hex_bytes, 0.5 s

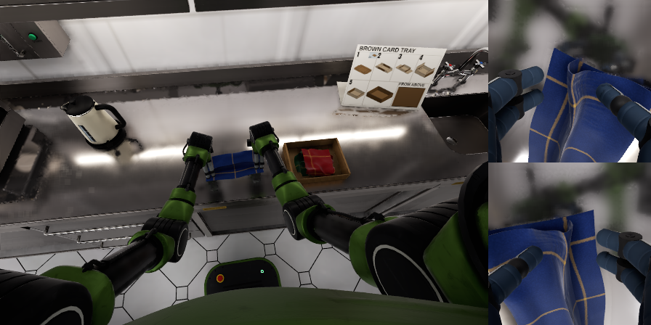R 61 886 495, 3 97 -24, 10 -24 -96, 49, tips 0 -34 145, 12 33 147, -12 32 146. L -159 887 449, 9 97 -23, -35 24 90, 48, tips 0 34 146, 12 -32 147, -12 -32 147. Base. Camera 928, 0 88 48, 100 0 0

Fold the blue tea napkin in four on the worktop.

8088588098627ED7FA9988008008008008008008008008008147AB80379D7FE80C9B7800800800800800800800800800800800800
